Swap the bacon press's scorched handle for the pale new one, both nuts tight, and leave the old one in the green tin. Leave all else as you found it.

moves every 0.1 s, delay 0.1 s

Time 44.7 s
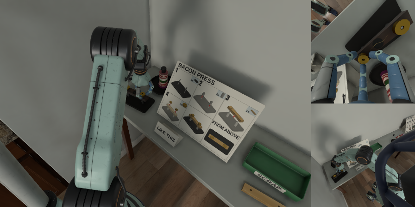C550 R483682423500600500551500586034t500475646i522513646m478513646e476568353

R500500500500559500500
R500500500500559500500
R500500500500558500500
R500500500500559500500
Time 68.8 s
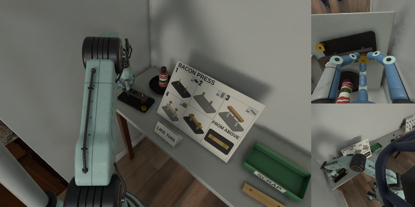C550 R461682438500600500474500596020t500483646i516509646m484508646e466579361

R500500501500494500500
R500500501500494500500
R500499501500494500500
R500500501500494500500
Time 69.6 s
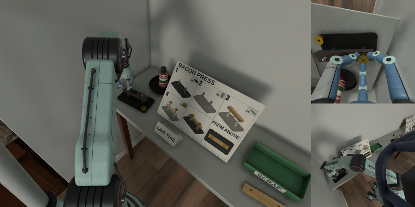C550 R461682438500600499456501590020t500483646i516509646m484508646e465579361

R500499500501494500500
R499499501500494500500
R499499501500494500500
R499500501500494500500
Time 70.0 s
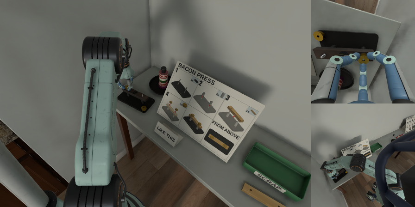C550 R461682438500600500449500586020t500483646i516509646m484509646e465579361

R500500501500494500500
R500499500500491500500
R499499500500488500500
R499500501500487500500
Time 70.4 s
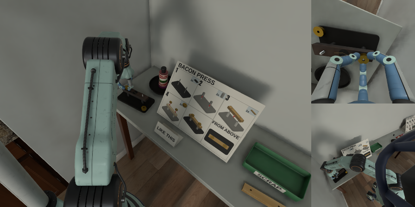C550 R461682438500600500440500580020t500483646i517509646m484509646e465579361

R499500501500486500500
R499499500500486500500
R499499500500486500500
R499500500500486500500
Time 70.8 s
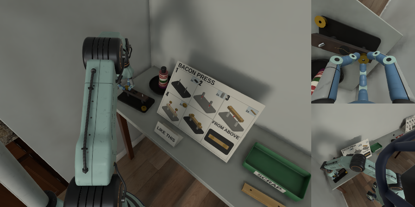C550 R461682438500600500425500566020t500483646i516509646m484509646e465579361

R499500500500487500500
R499499500500492500500
hold
hold
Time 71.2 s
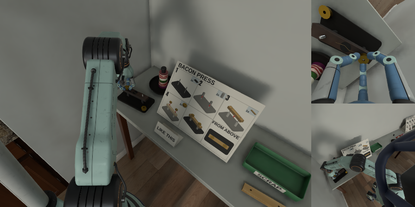C550 R461682438500600500415500552020t500483646i516509646m484509646e465579361

Rt500524486i470483479m530486479
R499500500500499500500t500523488i472484481m528487481
Rt500522488i473485482m527488482
R499499500500498500500t500521489i474485483m526488483
R499500500500492500500i474486483m526489484
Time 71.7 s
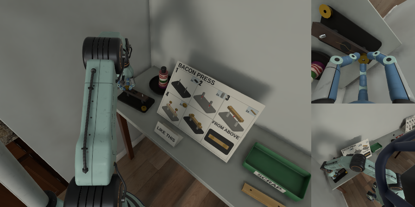C550 R461682438500600500414500551020t500483646i517509646m484509646e465579361

R499500500500484500500t500520489i475486484m525489484
R499500500500471500500
R499500500500458500500
R499499500500451500500
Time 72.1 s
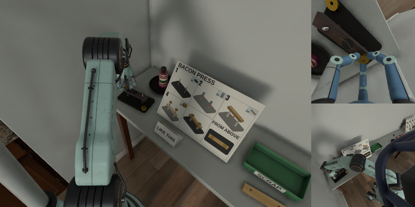C550 R461682438500600500402500520021t500483646i517509646m484509646e465579361

R499500500500450500500
R499500500500450500500t500519490i475487485m525489485
R499499499500451500500m524489485
R499500499500451500500
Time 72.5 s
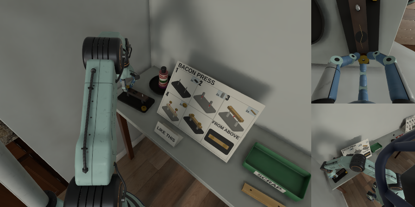C550 R461682438500600500415500448021t500483646i517509646m484509646e465579361

R500500499500451500500
R500500499500451500500
R500500499500453500500
R500500499500471500500
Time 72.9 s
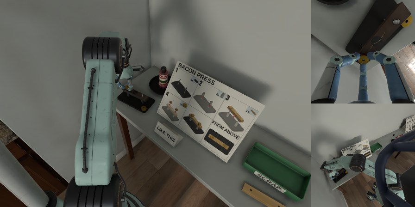C550 R461682438500600500463500407021t500483646i516510646m484509646e465579361

R500500499500490500500
hold
hold
Rt500510496i487493494m513494494
R500500499500503500500t500499500i499500500m501500500
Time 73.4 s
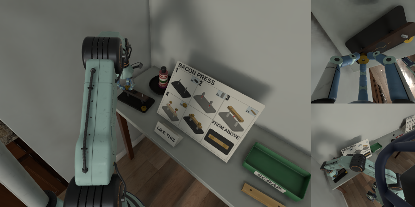C550 R461682438500600500489500401021t500483646i516510646m484509646e465579361

R500500499500510500500t500498500i502501500m498501500
R500500499500519500500t500496500i503502500m497502500
R500500500500535500500t500494499i504503499m495503499
R500500500500550500500t500494499i504503499m495503500
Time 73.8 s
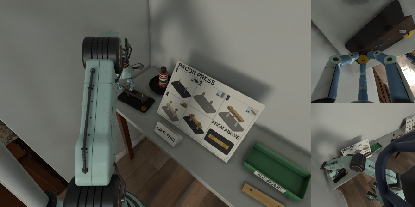C550 R461682438500600500468500405027t500479647i519511647m481511646e465579361

R500500500500557500500i503502500m497502501
R500500500500558500500t500499500i501501500
R500500500500558500500
R500500500500558500500
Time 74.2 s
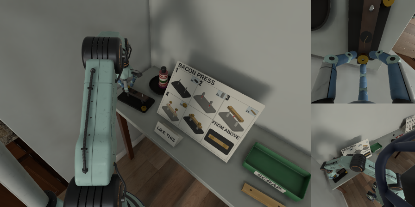C550 R461682438500600500412500453036t500474646i522513646m477513647e465579361

R500500500500559500500
R500500500500559500500
R500500500500559500500
R500500500500558500500
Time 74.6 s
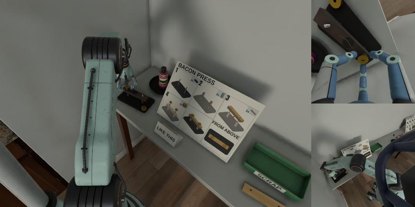C550 R461682438500600500408500539036t500474646i522513646m477513647e465579361

R500500500501558500500
R501500500501559500500
R500500500500558500500
R500500500500558501500
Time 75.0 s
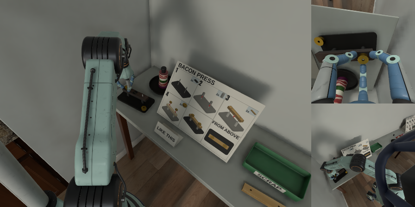C550 R461682438500600500483500598036t500474646i522513646m478513647e465579361

R500500500500559500500
R500500500500559500500
R500500500501559500500
R500500500501558500500
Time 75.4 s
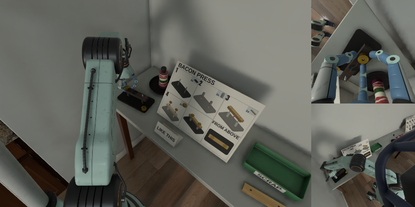C550 R461682438500600500566500575036t500474646i522513646m478513647e465579361

R500500500500558500500
R500500500500559500500
R500500500500558500500
R500500500500559500500
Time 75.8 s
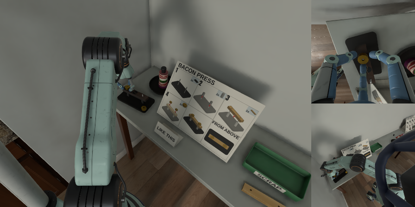C550 R461682438500600500600500508036t500474646i522513646m478513647e465579361

R500500500500558500500
R500500500500558500500
R500500500501559500500
R500500500501555500500
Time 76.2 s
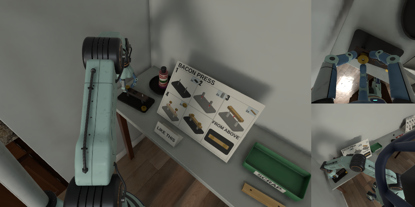C550 R461682438500600500561500421036t500474646i522513646m478513647e465579361

R500500500500534500500
R500500500500512500500
hold
hold
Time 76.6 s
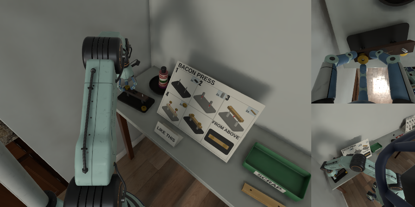C550 R461682438500600500523500403036t500474646i522513646m478513647e466579361

Rt500505500i496497500m505497499
R500500500500499500500t500510500i491495500
R500500500500498500500
R500500500500497500500t500499500i496498500m504498500
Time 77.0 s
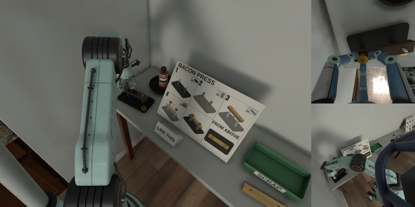C550 R461682438500600500525500403025t500480647i517510647m482511646e466579361

R500500500499493500500i501500499m504498500
R500500500499484500500t500505498i496497498m503498499
R500500500500466500500t500510497i490493495m508496496
R500500500500450500500t500511497i488492495m509496495
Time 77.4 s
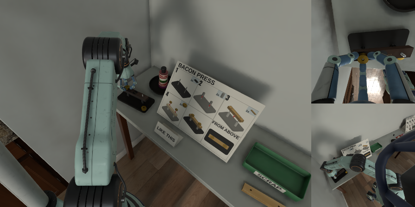C550 R461682438500600500552500414023t500481646i516511647m482509647e465579361

R500500500500444500500m510495495
R500500500500441500500t500511496i488491494m511495495
R500500500500441500500t500511495i487490492m513494493
R500500500500442500500t500512495i486489492
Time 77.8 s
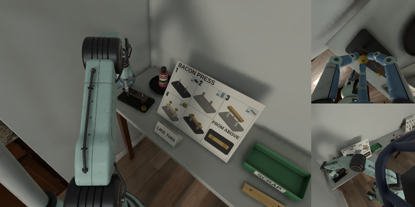C550 R461682438500600500596500473022t500481647i516511647m483509646e465579361

R500500500500440500500
R500500500500441500500m513495494
R500500500500441500500
R501500500500441500500
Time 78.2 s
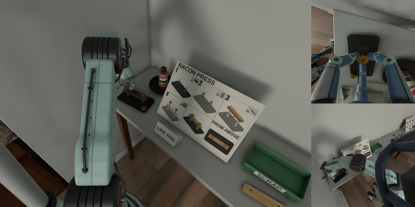C550 R461682438500600500581500558022t500482647i515511647m483509646e465579361

R501500500499441500500
R500500500499441500500
R500500500500442500500
R500500500500441500500
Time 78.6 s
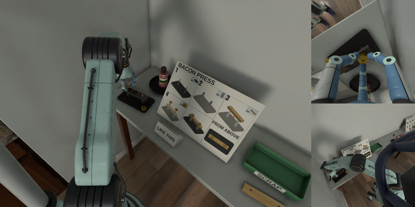C550 R461682438500600500495500600022t500482647i515511647m483509646e465579361

R500500500500441500500
R500500500500441500500
R500500500500442500500
R500500500500441500500
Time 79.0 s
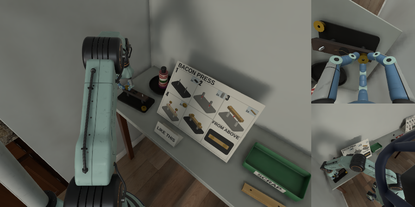C550 R461682438500600500419500558022t500482647i515511647m483509646e465579361

R500500500500441500500
R500500500500441500500
R500500500500442500500
R500500500500441500500i487488492m513496494
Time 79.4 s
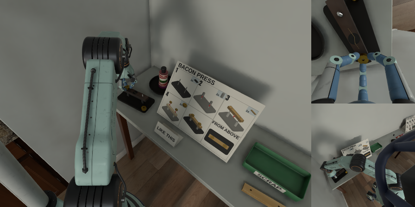C550 R461682438500600500404500474022t500482647i515511647m483509646e465579361

R500500500500441500500
R500500500500441500500
R500500500500442500500
R500500500500445500500
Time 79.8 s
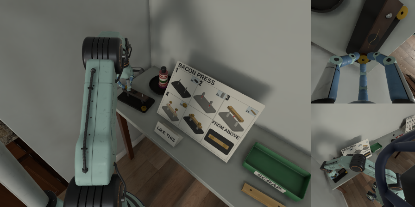C550 R461682438500600500460500408022t500482647i516511647m484510646e465579361

R500500500500466500500
R500500500500488500500
Rt500511495i488490493m510497496
Rt500509496i490491495m508498497
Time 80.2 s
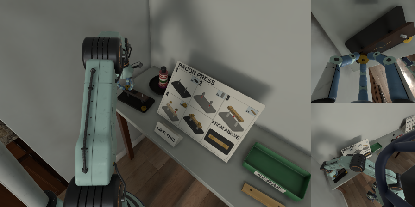C550 R461682438500600500490500401022t500482647i516511647m484510646e465579361

Rt500507497i492493496m506498498
R500500499500501500500t500502499i497498499m502499499
R500500499500503500500t500499500i501500500m499500500
R500500500500509500500t500497500i503501500m498501500
R500500500500518500500t500495500i504503500m496503500
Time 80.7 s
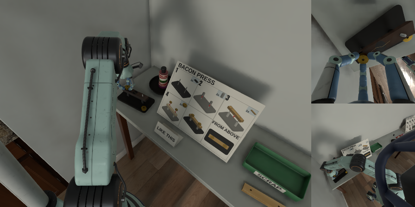C550 R461682438500600500483500401026t500479647i518512647m482510646e465579361

R500501500500535500500t500494500i505502500m495503500
R500500500500550500500t500496500m497502500
R500500500500557500500i502500500
R500500500501559500500
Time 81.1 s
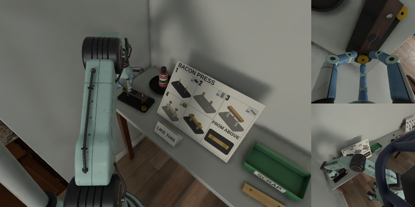C550 R461682438500600500432500426035t500474647i522513647m478513646e465579361

R500500500501558500500
R500500500500558500500
R500500500500559500500
R500500500500559500500
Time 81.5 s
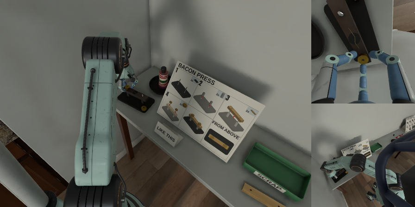C550 R461682438500600500401500517035t500474647i522513647m478513646e465579361

R500500500500559500500
R500500500500558500500
R500500500500559500500
R500500500500558500500
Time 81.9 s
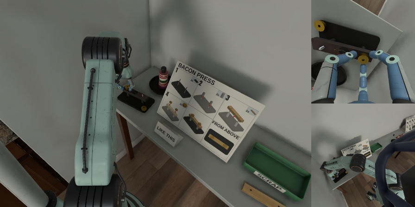C550 R461682438500600500441500581035t500474647i522513647m478513646e465579361

R500500500500559500500
R500500500501558500500
R500500500501558500500
R500500500500558500500
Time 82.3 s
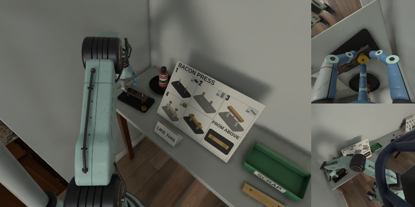C550 R461682438500600500526500597035t500474647i522513647m478513646e465579361

R500500500500559500500
R500500500501558500500
R500500500501559500500
R500500500500559500500
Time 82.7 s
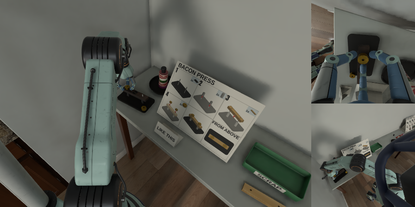C550 R461682438500600500595500530035t500474647i522513647m478513646e465579361

R500500500500559500500
R500500500500558500500
R500500500501558500500
R500500500501558500500
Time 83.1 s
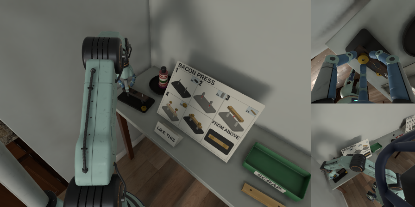C550 R461682438500600500589500455035t500474647i522513647m478513646e465579361

R500500500500559500500
R500500500500554500500
R500500500500535500500
hold
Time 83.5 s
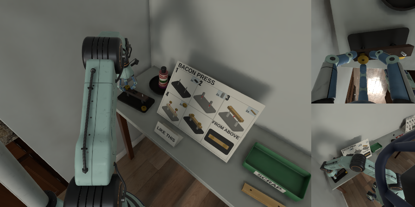C550 R461682438500600500525500403035t500474647i522513647m478513646e465579361

hold
hold
Rt500506499i495496499m508495500
R500500500500499500500
Rt500505500i495497500m504497500
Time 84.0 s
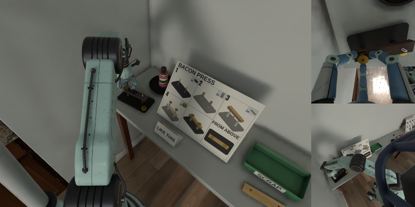C550 R461682438500600500524500403027t500478646i519511647m482510647e465579361

R500500500500498500500t500504500i496498500m500500499
R500500500500492500500t500499500i499500500m502499499
R500500500500484500500t500503498i495497497m508495497
R500500500500466500500t500507497i491494495m513493495
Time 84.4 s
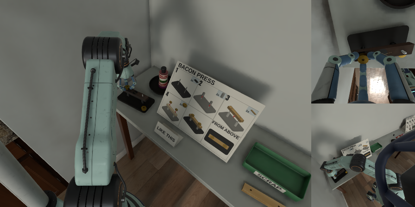C550 R461682438500600500533500406025t500479647i517511647m482510647e465579361

R500500500500450500500t500508497m512494495
R500500500500443500500i491493495
R500499501500441500500t500508496i490492494m513495494
R500499501500441500500t500509496i489491493m514494493
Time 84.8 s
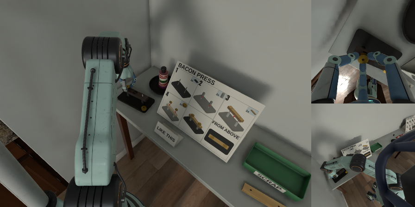C550 R461682438500600500593500462022t500480646i516510646m484508647e465579361

R500499501500441500500t500510496i488490493m515494493
R500499500500441500500
R500499500500441500500i489490494
R500499500500441500500
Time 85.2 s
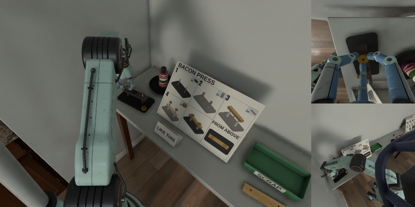C550 R461682438500600500587500549022t500481646i516510646m484509646e465578361

R500499501500441500500
R499500501500441500500
R499500500499441500500
R499499500499441500500
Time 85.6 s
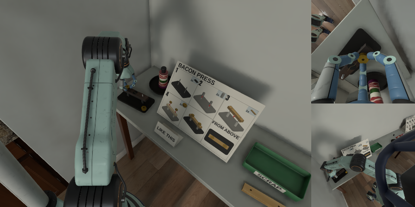C550 R461682438500600500516500599022t500480646i517510646m485509646e465579361

R499500500500442500500
R500500499500442500500
R500499499500441500500
R499500499499441500500
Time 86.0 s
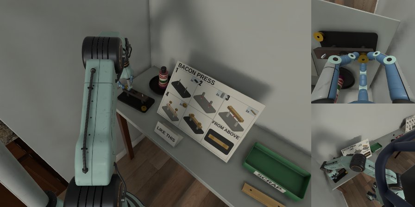C550 R461682438500600500434500575022t500481646i517510646m485509646e465578361

R500500499499441500500
R500499499500441500500
R500499499500441500500i488489493
R500500499500441500500
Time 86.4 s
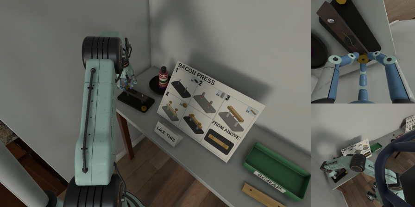C550 R461682438500600500400500507022t500481646i517510646m485509646e465579361

R500500499500440500500
R501499499500441500500
R501499499500441500500
R501500500500441499500
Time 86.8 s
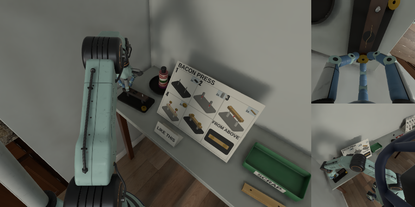C550 R461682438500600500432500427022t500480646i517510646m485509646e465579361

R501500500500445499500
R501499500500466500500
R501499500500488500500
R501500500500498500500
